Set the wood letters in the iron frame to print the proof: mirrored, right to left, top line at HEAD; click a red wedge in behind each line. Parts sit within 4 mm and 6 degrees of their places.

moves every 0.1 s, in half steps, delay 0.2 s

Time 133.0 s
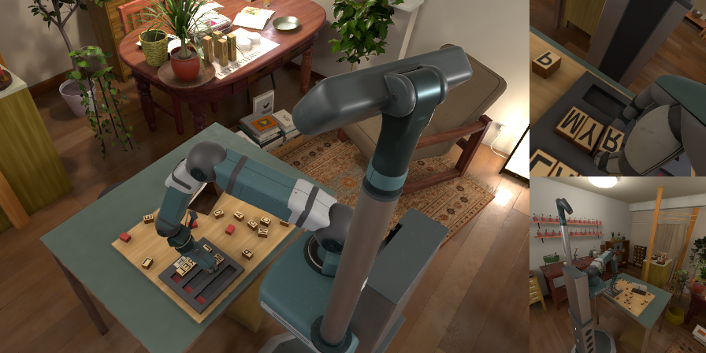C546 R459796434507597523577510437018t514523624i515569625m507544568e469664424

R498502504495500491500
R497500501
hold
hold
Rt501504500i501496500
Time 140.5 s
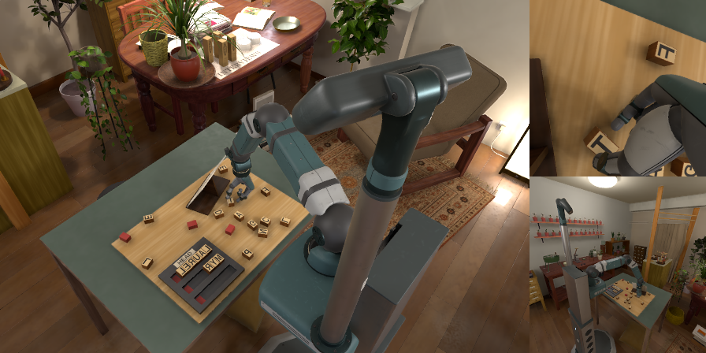C546 R476797512446580475578559521021t515521624i516571625m506544570e508667468

R502468501532434516500
R500484500540420513500m500501502
R498494499548416507500i500501500
R496496498550416502500
R497496496554418495500
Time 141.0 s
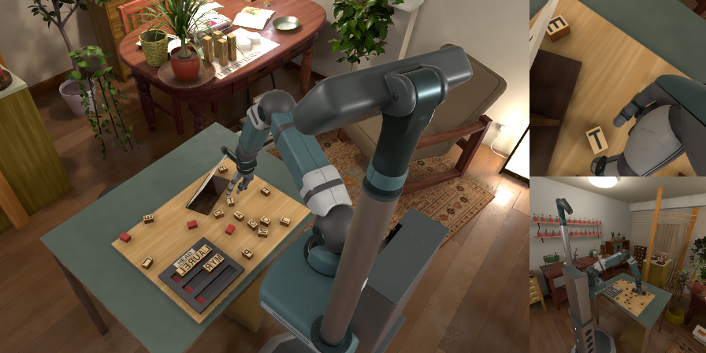C546 R477788512452582470549554568028t515517624i515577625m506544574e511655465

R496500494556420489500
R496504494556426485500
R496514494544444486500
R496524494529464490500
R497518496516482494500
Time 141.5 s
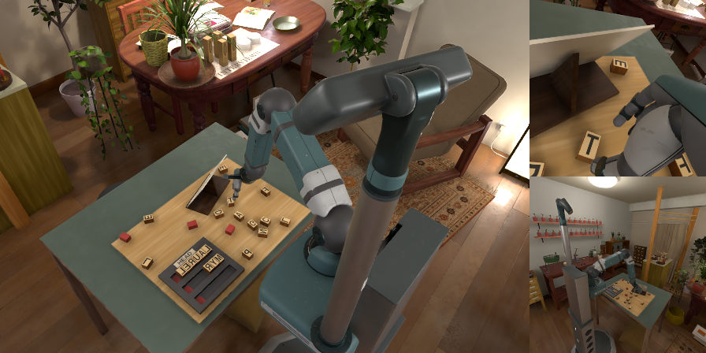C546 R477789512477597488487509599029t515517624i515577625m506544574e510653464

R500508500
hold
hold
R489512499500498500500
R480524499500496500500t500506500i500495500
